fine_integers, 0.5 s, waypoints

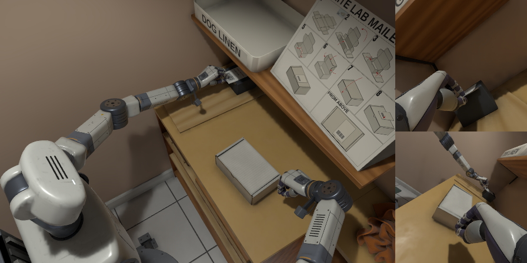R 623 -184 908, -9 18 -98, 9 98 17, 0, tips 15 41 124, 21 51 126, 4 49 125, -13 51 122, -27 53 109. L 842 371 889, 80 -15 -58, -57 10 -82, 0, tips 15 -40 125, 16 -57 126, 6 -43 74, -10 -40 66, -21 -39 60. Base. Camera 189 -404 1894, 30 50 -81, 79 -60 -8
62282,-18445,90751,-1228,-30293,-2644,0,1462,4091,12401,2084,5111,12578,371,4930,12520,-1271,5089,12171,-2705,5289,10939,84223,37069,88890,-15141,18151,-9397,0,1475,-4028,12493,1590,-5652,12593,642,-4336,7412,-1000,-4036,6623,-2133,-3935,5992,0,0,0

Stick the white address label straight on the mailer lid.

62279,-18428,90748,-1229,-30291,-2642,5,1588,4348,12328,2078,4818,12480,383,4807,12411,-1269,5170,12165,-2712,5282,10939,84610,36966,90316,-15148,18158,-9388,0,1697,-5891,11566,1956,-3675,11640,646,-4353,6860,-994,-4029,6068,-2037,-4039,5494,-7,-28,0
